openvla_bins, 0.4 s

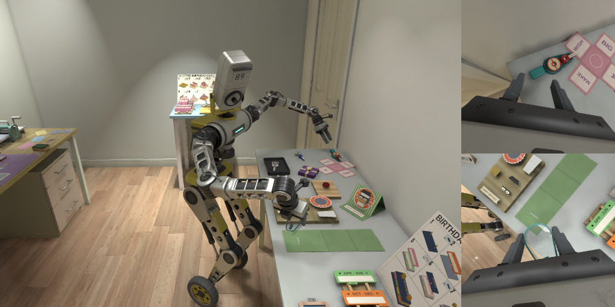R 231 233 1104, 32 60 73, 79 25 -56, 54. L 628 -85 1990, 49 87 4, -57 36 -74, 53. Base. Camera 1657, -1 -90 -43

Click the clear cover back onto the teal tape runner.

129 128 128 128 128 128 113 127 128 129 128 128 128 124 128 128 159
